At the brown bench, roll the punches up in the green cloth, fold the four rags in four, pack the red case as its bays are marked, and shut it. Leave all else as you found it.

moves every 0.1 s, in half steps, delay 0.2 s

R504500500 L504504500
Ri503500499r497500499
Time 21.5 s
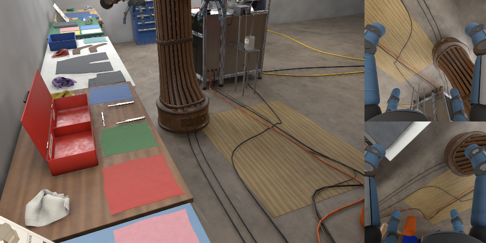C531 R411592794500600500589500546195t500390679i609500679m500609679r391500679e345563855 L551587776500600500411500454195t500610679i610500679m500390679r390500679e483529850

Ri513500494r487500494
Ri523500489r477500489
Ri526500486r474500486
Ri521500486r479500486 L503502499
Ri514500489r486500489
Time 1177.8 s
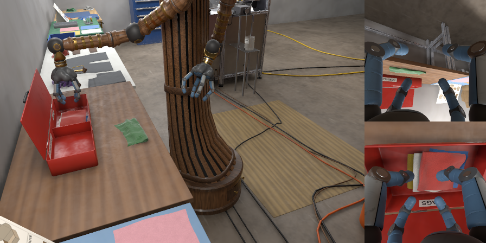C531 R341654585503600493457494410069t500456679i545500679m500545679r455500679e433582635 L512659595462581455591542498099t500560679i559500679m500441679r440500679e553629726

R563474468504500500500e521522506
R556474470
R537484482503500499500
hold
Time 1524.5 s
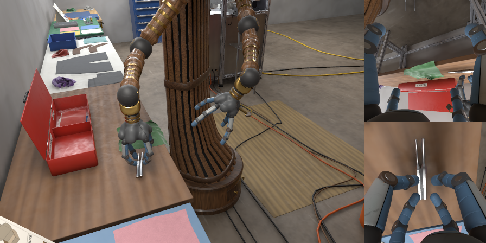C531 R450673473506600495576493435042t500469679i530500679m500531679r470500679e446588580 L527663521443582507548540422195t500609679i610500679m500390679r390500679e583573615

R507496515493498491500t500498500i503500500m500503500r497500500
R507496515494498493500t500494500i507500500m500507500r493500500
R507496515494500493500t500498500i503500500m500503500r497500500
R509496516493500491500t500493500i508500500m500508500r492500500
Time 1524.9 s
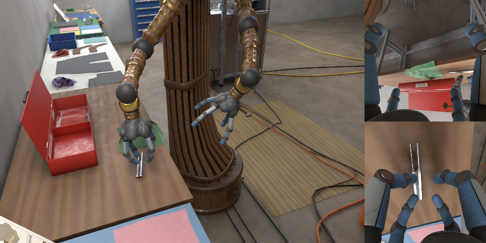C531 R453672475512599490576484437053t500463679i536500679m500536679r464500679e448590587 L527663521443582507548540422195t500609679i610500679m500390679r390500679e583573615

R506496517493498491500t500498500i502500500m500502500r498500500
R506496517493498491500t500493500i507500500m500507500r493500500
R507496515493500491500t500498500i502500500m500502500r498500500
R507496515493500491500t500493500i507500500m500507500r493500500
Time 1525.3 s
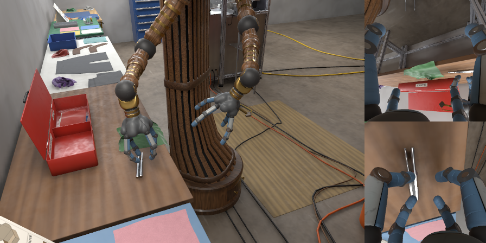C531 R454672478518597485575477438065t500458679i542500679m500542679r458500679e450592593 L527663521443582507548540422195t500609679i610500679m500390679r390500679e583573615

R507496515493498491500t500498500i502500500m500502500r498500500
R507496515495498492500t500493500i507500500m500507500r493500500
R508496514494500493500t500490500i511500500m500511500r489500500
R505502510495500496500t500489500i512500500m500512500r488500500
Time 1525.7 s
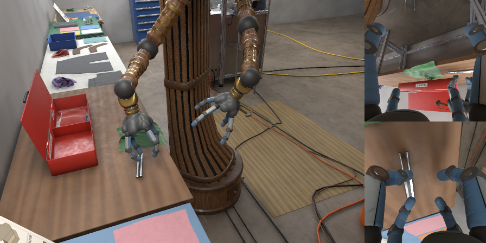C531 R456671481524595480574468440076t500452679i547500679m500547679r453500679e452594599 L527663521443582507548540422195t500609679i610500679m500390679r390500679e583573615

R500508506i508500500
R499512502
R499512502
R499510502e508504490
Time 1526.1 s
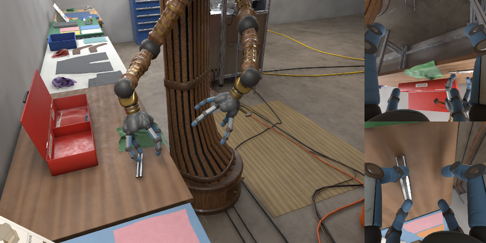C531 R457672483527593477573464442098t500441679i559500679m500559679r441500679e454595602 L527663521443582507548540422195t500609679i610500679m500390679r390500679e583573615

R499510504
R500510504
R502512501t500498500
R504510489
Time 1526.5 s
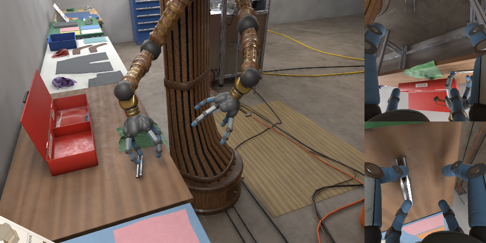C531 R457674482527594477573465442099t500442679i560500679m500560679r440500679e455596601 L527663521443582507548540422195t500609679i610500679m500390679r390500679e582573615

R507508477499500497500t500495501
R504508472t500494502
R504508472t500494502
R505508470t500493503
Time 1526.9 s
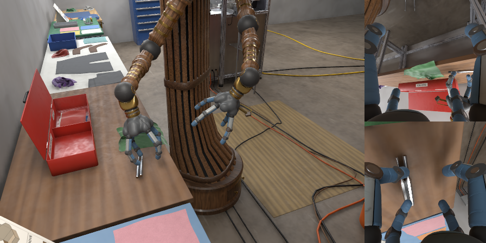C531 R457675481526594478573466441097t500443677i560500679m500560679r440500679e455595598 L527663522443582507548540422195t500609679i610500679m500390679r390500679e582572615

R507508470
R506510472t500492503
R503504474t500497501
R503498475t500498500
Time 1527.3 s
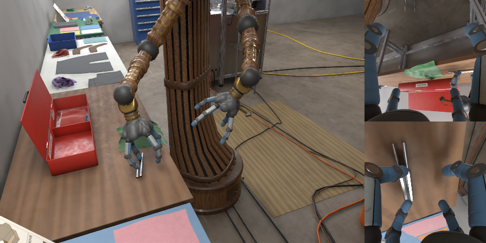C531 R458675474526594479573467441102t500439680i560500679m500560679r440500679e453594592 L527663521443582507549540422195t500609679i610500679m500390679r390500679e582572615

R503498475t500499500
R501500475t500500499
R503500475t500501500
R503498475t500502500
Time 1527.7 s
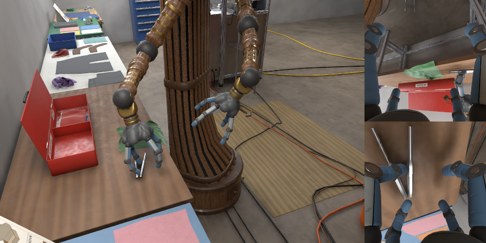C531 R459676468527594478573465441103t500437680i560500679m500560679r440500679e452593586 L527663521443582507549540422195t500609679i610500679m500390679r390500679e582573615

R502498477t500502500
R500498487
hold
hold
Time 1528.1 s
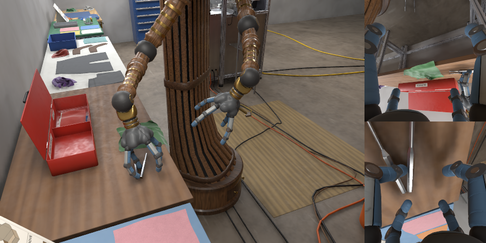C531 R459676462527594478573465441101t500439679i560500679m500560679r440500679e451592581 L527663521443582507549540422195t500609679i610500679m500390679r390500679e582573615

Rt500501500
R506498502
R510498502
R515498501
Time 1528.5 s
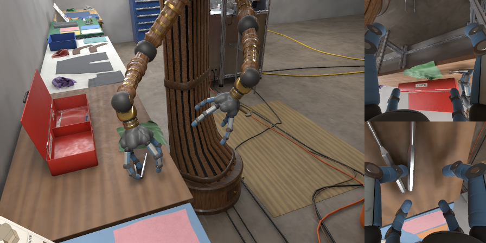C531 R459676462527594477573465441101t500439679i560500679m500560679r440500679e451592581 L527663521443582507549540422195t500609679i610500679m500390679r390500679e583573615

R515498499
R515498499
R513498500
R513498500
